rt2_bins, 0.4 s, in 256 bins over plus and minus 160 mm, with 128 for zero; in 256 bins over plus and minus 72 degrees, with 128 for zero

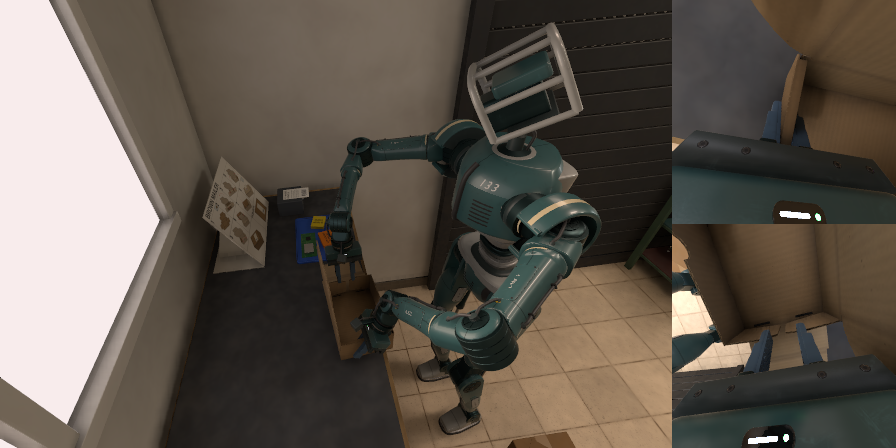R 463 -76 86, 1 18 -98, 100 -2 1, 34. L 491 158 34, 51 0 -86, -1 -100 -1, 9. Base. Camera 610 671 944, -13 -76 -64, -97 22 -6

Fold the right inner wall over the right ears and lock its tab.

0 128 128 128 128 128 128 172 129 128 125 128 128 128 236 128 128 128
